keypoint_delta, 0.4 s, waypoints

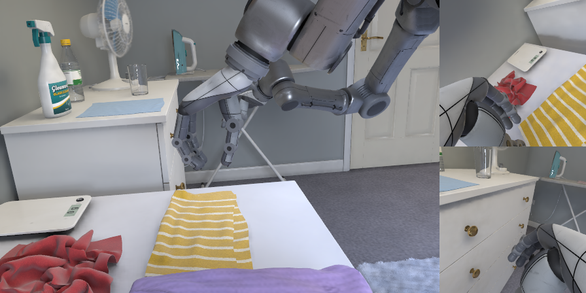R 15 292 1150, -48 88 -7, -28 -7 96, 58, tips 13 14 134, 25 88 135, 7 89 135, -11 89 132. L -22 190 566, 2 100 0, 98 -2 -17, 24, tips 15 -31 135, 25 -70 135, 7 -71 135, -12 -71 131. Base. Camera 581, -2 29 96, 100 6 0

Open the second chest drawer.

R510544557454475498482484513t500500500i500500500m500500500r500500500 L504492500496502499496500502t500500500i500500500m500500500 B500500500
